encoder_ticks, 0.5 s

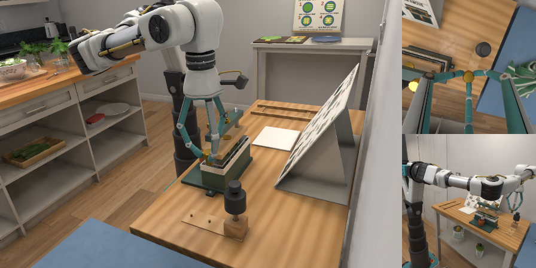R joints 68 78 -51 70 -101 104 -88, 479 -614 187, 0 0 -100, -22 -98 0, 24, tips 0 -20 198, 16 9 199, -15 9 199. Torso joints 414. Base. Camera 786 -1133 539, -47 76 -44, 87 49 -8
2826,2935,1465,2842,900,3228,1041,24,0,-20,198,16,9,199,-15,9,199,414,0,0,2048

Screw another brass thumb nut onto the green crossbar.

2889,2914,1492,3040,955,3354,682,10,0,-12,196,5,3,195,-4,2,194,414,0,0,2048
